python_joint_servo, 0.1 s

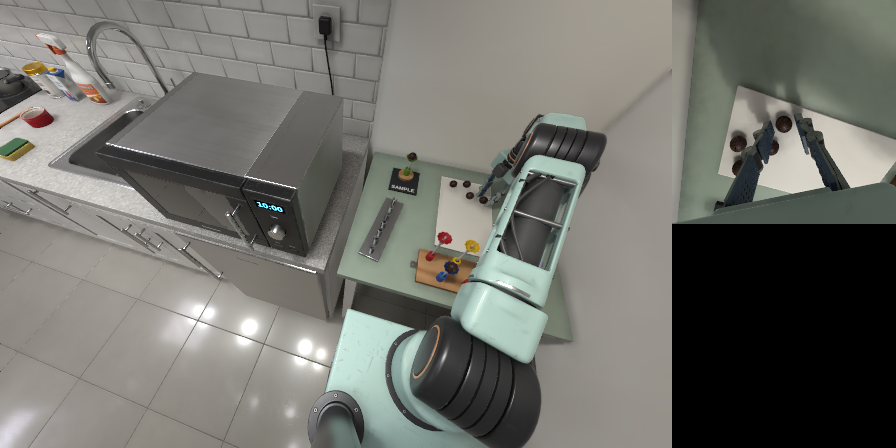R joints 15 72 -9 47 10 62 34, 670 -215 39, 0 0 -100, -83 -56 0, 38. Torso joints 451. Camera -14 155 723, 51 15 -85, 29 -96 0
arm.servo_j([0.258, 1.253, -0.165, 0.825, 0.175, 1.074, 0.586])
arm.gripper.move(0.038)
torso.move(0.451)

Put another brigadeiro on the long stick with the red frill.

arm.servo_j([0.258, 1.257, -0.164, 0.827, 0.175, 1.067, 0.585])
